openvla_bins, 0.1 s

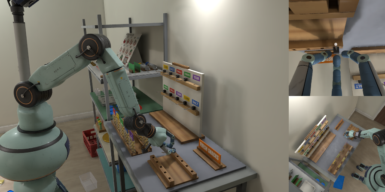R 136 240 1046, 70 52 49, -1 -68 73, 21, tips 0 -24 147, 20 11 147, 8 -5 130. Base. Camera 636, -4 -95 -31

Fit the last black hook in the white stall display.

128 130 128 128 128 128 38 128 128 128 128 128 128 128 128 128 128 128 128
